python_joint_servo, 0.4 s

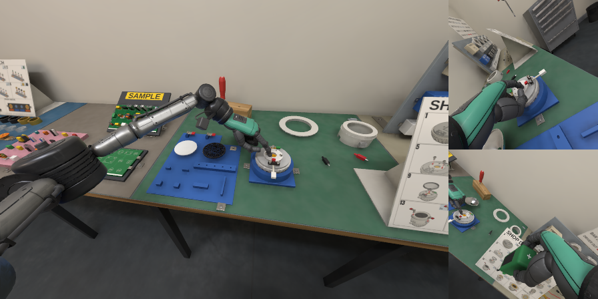R joints 142 80 -74 96 98 -106 13, 427 -410 1185, 0 2 -100, 99 13 0, 36, tips 14 18 125, 24 69 125, 6 70 125, -10 43 56, -22 42 51. L joints 88 30 -71 73 112 -67 -57, 593 20 845, -1 -17 -98, 1 98 -17, 0, tips 33 -78 95, 29 -110 121, 5 -40 64, -10 -38 59, -22 -37 55. Torso joints 153. Base. Head 11 27. Camera 199 16 1198, 74 16 -66, 18 -98 -5
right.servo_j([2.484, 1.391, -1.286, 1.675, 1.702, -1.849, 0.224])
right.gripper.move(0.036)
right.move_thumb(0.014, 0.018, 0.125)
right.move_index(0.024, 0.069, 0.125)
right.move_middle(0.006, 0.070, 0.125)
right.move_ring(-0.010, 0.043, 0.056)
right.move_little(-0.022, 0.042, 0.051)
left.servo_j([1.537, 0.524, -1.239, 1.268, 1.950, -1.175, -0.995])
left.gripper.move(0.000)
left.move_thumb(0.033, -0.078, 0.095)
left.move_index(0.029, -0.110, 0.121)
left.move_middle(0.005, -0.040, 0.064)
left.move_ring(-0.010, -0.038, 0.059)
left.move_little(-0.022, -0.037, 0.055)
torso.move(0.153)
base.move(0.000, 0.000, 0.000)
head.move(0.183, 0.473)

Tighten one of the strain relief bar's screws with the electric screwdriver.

right.servo_j([2.455, 1.283, -1.364, 1.852, 1.668, -1.735, 0.543])
right.gripper.move(0.022)
right.move_thumb(0.018, 0.049, 0.116)
right.move_index(0.022, 0.055, 0.121)
right.move_middle(0.005, 0.054, 0.119)
right.move_ring(-0.010, 0.044, 0.056)
right.move_little(-0.021, 0.041, 0.051)
left.servo_j([1.521, 0.521, -1.239, 1.261, 1.945, -1.167, -1.010])
left.move_index(0.029, -0.109, 0.122)
left.move_ring(-0.010, -0.037, 0.058)
left.move_little(-0.021, -0.037, 0.055)
head.move(0.182, 0.474)
